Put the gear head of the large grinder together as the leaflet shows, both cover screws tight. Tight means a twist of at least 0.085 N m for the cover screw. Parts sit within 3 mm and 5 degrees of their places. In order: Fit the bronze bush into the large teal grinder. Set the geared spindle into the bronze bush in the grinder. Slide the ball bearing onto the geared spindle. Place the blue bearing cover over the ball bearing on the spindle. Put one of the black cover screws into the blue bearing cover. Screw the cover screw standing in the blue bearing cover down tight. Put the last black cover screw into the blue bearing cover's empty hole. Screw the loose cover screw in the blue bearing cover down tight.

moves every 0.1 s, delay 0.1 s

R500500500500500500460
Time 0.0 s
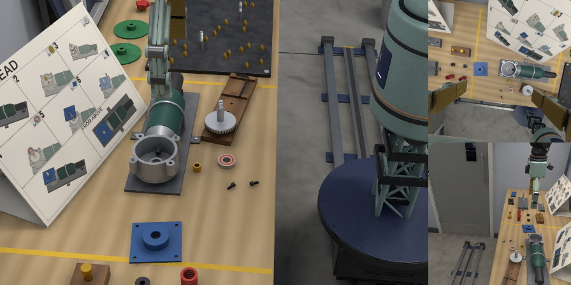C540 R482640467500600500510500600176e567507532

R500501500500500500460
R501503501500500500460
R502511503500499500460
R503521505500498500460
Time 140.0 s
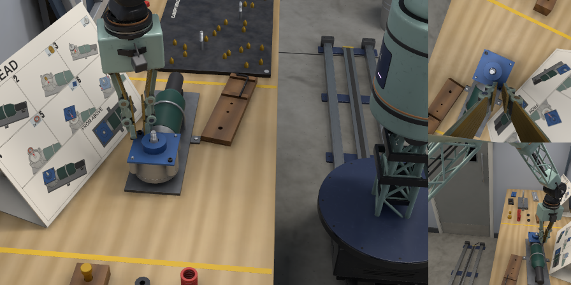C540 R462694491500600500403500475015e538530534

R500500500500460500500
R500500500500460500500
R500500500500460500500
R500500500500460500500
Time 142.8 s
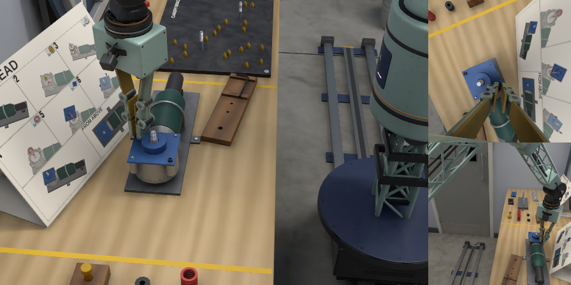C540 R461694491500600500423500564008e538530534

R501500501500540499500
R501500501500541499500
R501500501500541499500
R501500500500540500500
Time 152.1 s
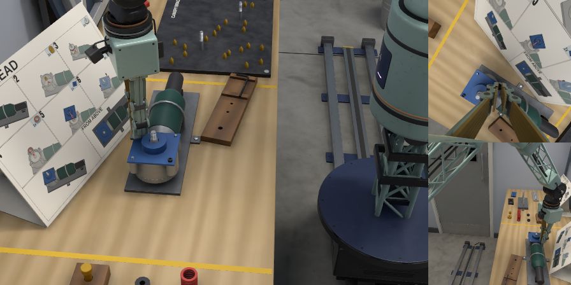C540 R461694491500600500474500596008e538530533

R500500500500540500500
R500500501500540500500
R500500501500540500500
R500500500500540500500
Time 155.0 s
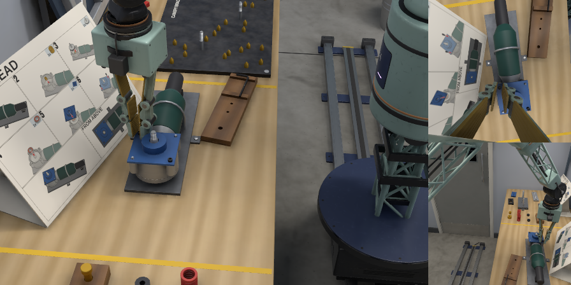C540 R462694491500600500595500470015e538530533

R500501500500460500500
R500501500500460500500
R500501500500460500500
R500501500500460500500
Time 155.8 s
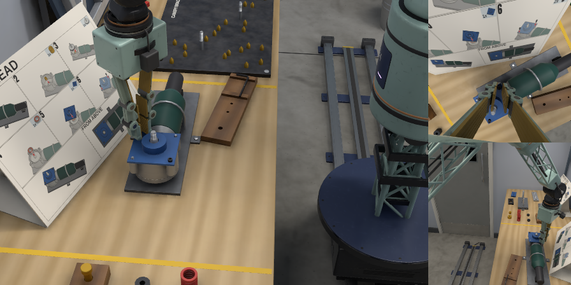C540 R462694491500600500561500579015e538530533

R500501500500460500500
R500501500500460500500
R500501500500460500500
R500501500500460500500
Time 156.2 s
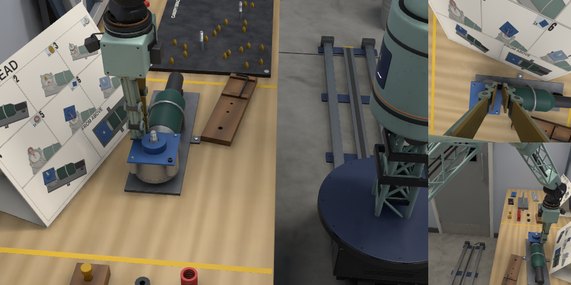C540 R461694491500600500506500600015e538530534

R500501500500460500500
R501501500500460500500
R501501500500460500500
R499501499500460501500
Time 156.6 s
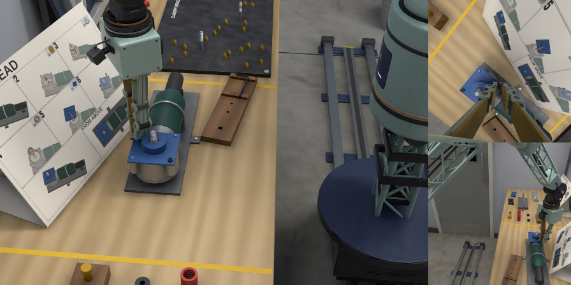C540 R462694491500600500448501586016e538530534

R499501499501460501500
R500501500501460500500
R500501501500460500500
R500501501500460500500
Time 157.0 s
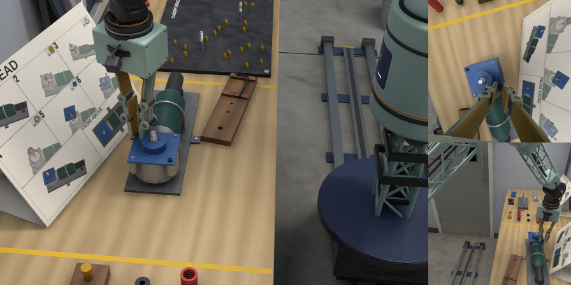C540 R462694491500600500409500541015e538530533

R500501501500460500500
R500501500500460500500
R500501501500460500500
R500501500500460500500
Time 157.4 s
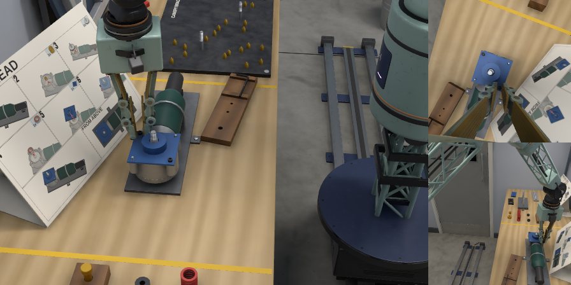C540 R461694491500600500402500482016e538530533

R500501499500461500500
R500501499500460500500
R501501500500460500500
R501501500500460501500
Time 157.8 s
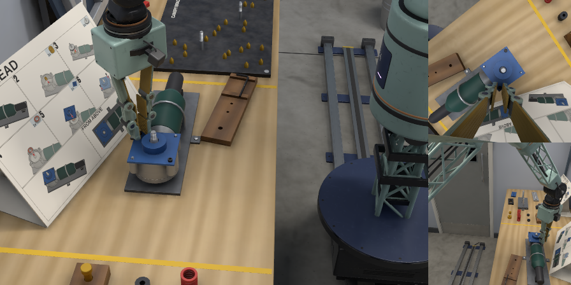C540 R461694491500600500429500429015e538530533

R501501500500460501500
R500501500500460500500
R499501500500460500500
R500501500500460500500
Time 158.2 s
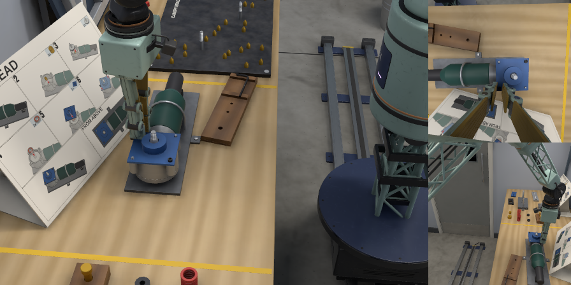C540 R462694491500600500482500402016e538530533

R500501500500466500484
R500501500500494500500
R500501501500524500500
R500500500500539500500
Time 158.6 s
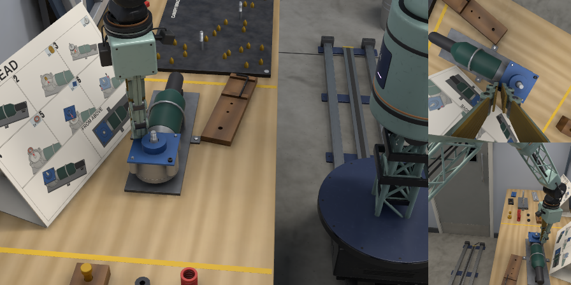C540 R462694491500600500521500402009e538530533

R500500500500542500500
R500500500500543500500
R500500500500542500500
R500500500500541500500
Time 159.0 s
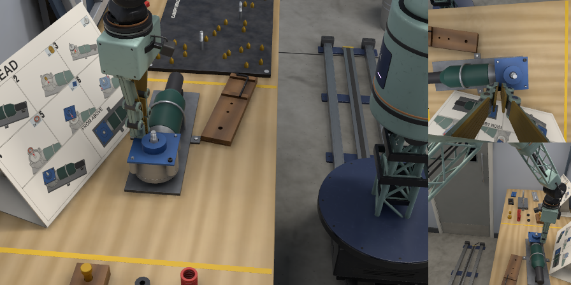C540 R462694491500600500462500407008e538530533

R500500500500541500500
R500500501500541500500
R500500501500541500500
R500500501500541500500
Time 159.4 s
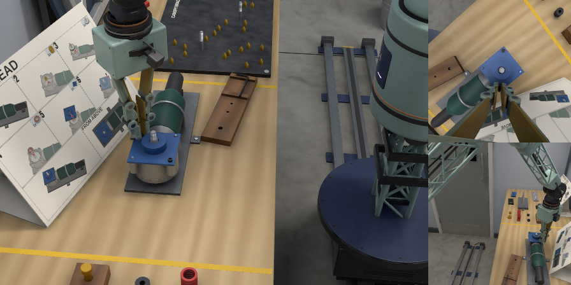C540 R461694491500600500416500446008e538530533

R500500500500541500500
R500500500500541500500
R500500501500541500500
R500500501500541500500
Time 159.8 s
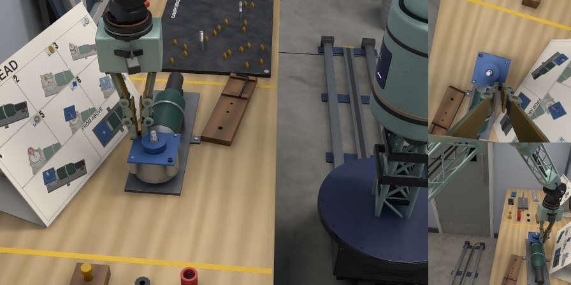C540 R461694491500600500400500505008e538530533

R500500501500541500500
R500500500500541500500
R500500500500541500500
R500500500500541500500
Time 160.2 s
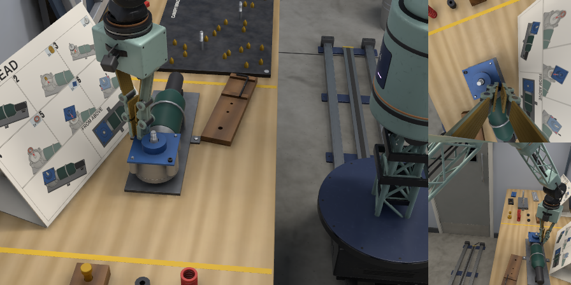C540 R461694491500600500421500562008e538530533

R500500501500541500500
R500500501500541500500
R500500501500540500500
R500500500500541500500
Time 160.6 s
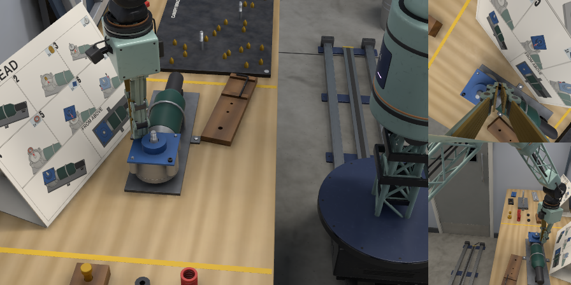C540 R461694491500600500471500596008e538530533

R500500500500540500500
R500500500500528500500
R500500500500513500500
hold
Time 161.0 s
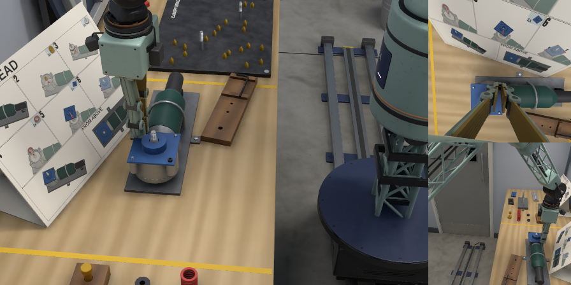C540 R461694491500600500525500597008e538530533

hold
R500500501500516500500
R500500501500534500500
R500500500500541500500
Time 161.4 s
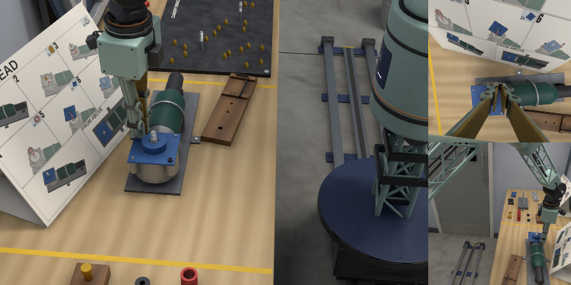C540 R461694491500600500536500593008e538530533

R500500500500541500500
R500500500500541500500
R500500500500541500500
R500500500500541500500
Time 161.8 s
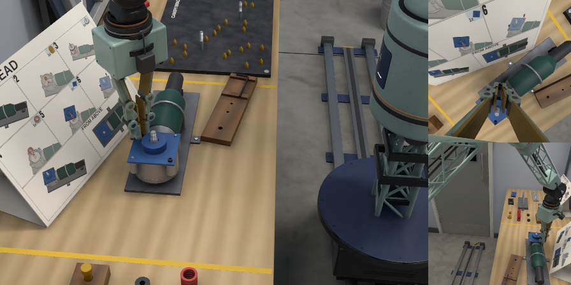C540 R461694491500600500583500555008e538530533

R500500500500541500500
R500501500500541500500
R500501500500542500500
R500501500500542500500
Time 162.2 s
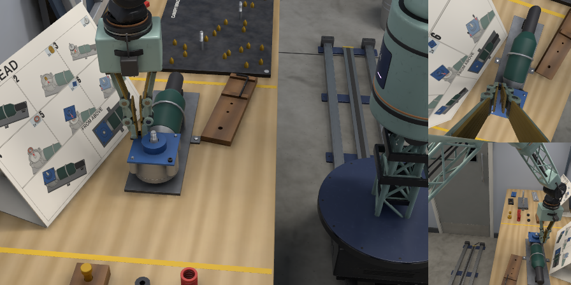C540 R461694491500600500600500498008e538530533

R500501501500539500500
R500501500500524500500
R500501500500509501500
hold
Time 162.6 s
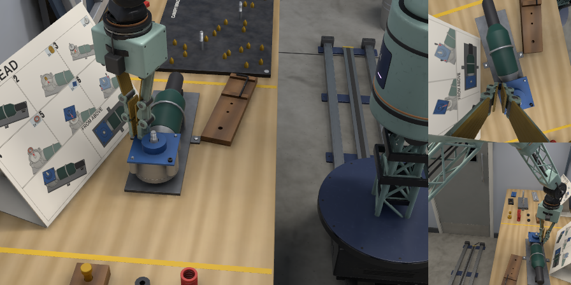C540 R461694491500600500586500448008e538530533

hold
hold
hold
R500501500500498499510
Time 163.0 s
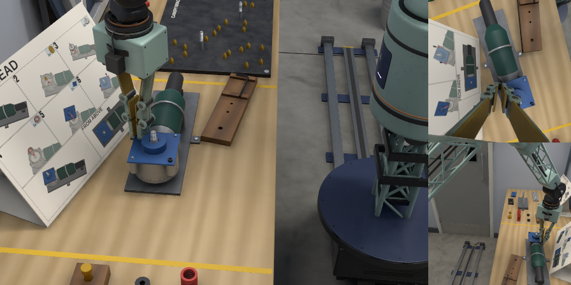C540 R462694491499600500585501447008e538530533

R500501500500493499507
R500501500500480500500
R500501500500466500500
R500501501500459500500
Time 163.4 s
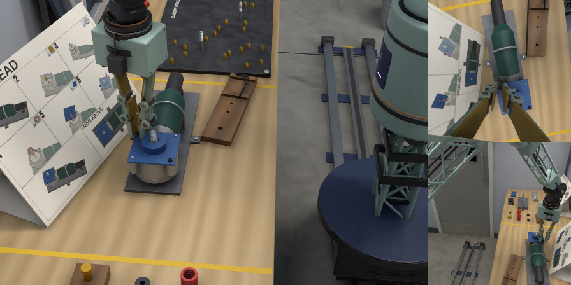C540 R461694491500600500594500465015e538530533

R500501500500458500500
R501501500500459500500
R500501500500459500500
R500501500500459500500
